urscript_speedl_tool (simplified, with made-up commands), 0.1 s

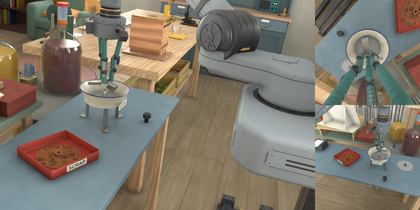R -122 390 1095, 0 100 0, -21 0 -98, 20. Camera 550, 5 39 92, 99 -12 0

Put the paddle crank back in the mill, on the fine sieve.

speedl(in_tool([-0.001, -0.001, 0.018, 0.00, 0.00, 0.00]), a=5)
rq_move(255)
